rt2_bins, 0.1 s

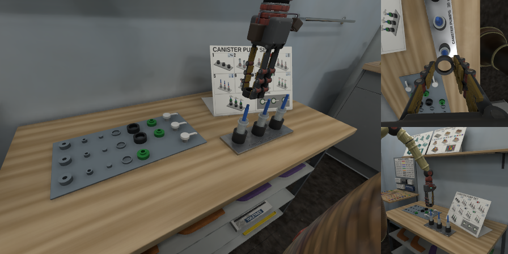R 552 -135 209, 0 0 -100, -100 -6 0, 43. Base. Camera 156 201 397, 76 -29 -57, -32 -95 6

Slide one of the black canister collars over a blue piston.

0 128 127 114 128 129 133 176 128 128 128
